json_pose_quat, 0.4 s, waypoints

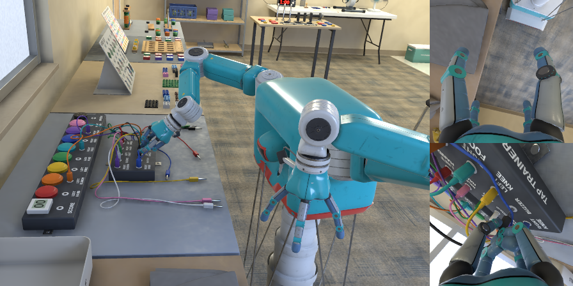R 499 -252 866, 73 -8 -68, 10 100 -1, 8, tips 0 -7 126, -12 0 96, 0 14 123, 18 0 75. L 234 458 1026, 0 0 -100, -50 -87 0, 126, tips 0 73 123, 73 0 123, 0 -73 123, -73 0 123. Base. Camera 577 1105 1506, -22 -89 -41, -98 21 6
{"right": {"position": [0.499, -0.252, 0.866], "rotation": [0.401, 0.043, 0.915, -0.024], "gripper": 0.008, "thumb": [0.000, -0.007, 0.126], "index": [-0.012, 0.000, 0.096], "middle": [0.000, 0.014, 0.123], "ring": [0.018, 0.000, 0.075]}, "left": {"position": [0.234, 0.458, 1.026], "rotation": [0.001, 0.966, -0.260, -0.001], "gripper": 0.126, "thumb": [0.000, 0.073, 0.123], "index": [0.073, 0.000, 0.123], "middle": [0.000, -0.073, 0.123], "ring": [-0.073, 0.000, 0.123]}, "base": [0.000, 0.000, 0.000]}

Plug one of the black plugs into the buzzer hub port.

{"right": {"position": [0.500, -0.251, 0.883], "rotation": [0.403, 0.042, 0.914, -0.022], "gripper": 0.000, "thumb": [0.000, 0.016, 0.109], "index": [-0.018, 0.000, 0.084], "middle": [0.000, -0.008, 0.109], "ring": [0.017, 0.000, 0.080]}, "left": {"position": [0.234, 0.458, 1.025]}}
